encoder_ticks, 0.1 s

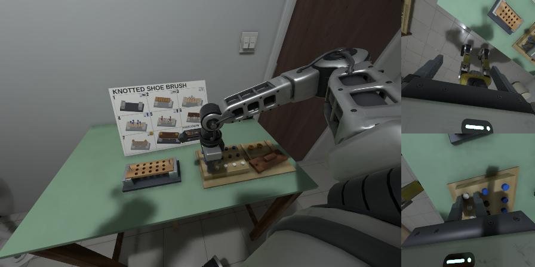R joints 108 55 -126 121 -92 68 -7, 366 -230 67, 0 0 -100, 94 -35 0, 25. L joints 153 40 -110 107 -39 100 -117, 304 156 407, 0 0 -100, 0 -100 0, 110. Torso joints 386. Base. Head -31 39. Camera 113 -44 470, 67 -40 -63, -52 -86 0
3281,2677,620,3429,1005,2816,1973,25,3794,2505,796,3266,1605,3185,714,110,386,0,0,2048,1695,2492

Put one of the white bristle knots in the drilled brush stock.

3278,2675,619,3436,999,2814,1984,25,3794,2505,796,3266,1605,3185,714,110,386,0,0,2048,1695,2492
